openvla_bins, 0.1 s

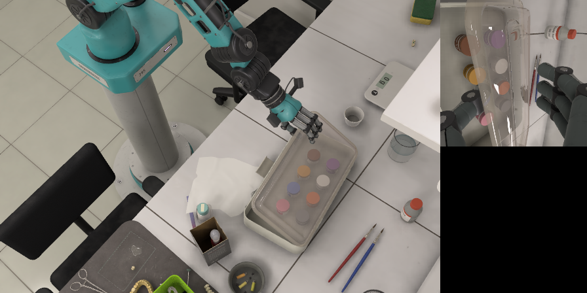R 218 -32 1223, 64 65 41, 55 -2 -84, 46, tips 0 -31 122, 19 30 123, 0 30 123, -19 30 123. Camera 1231, -9 -48 -87

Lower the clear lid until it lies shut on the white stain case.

123 130 139 128 128 128 111 128 128 128 128 128 128 128 128 128 128 128 128
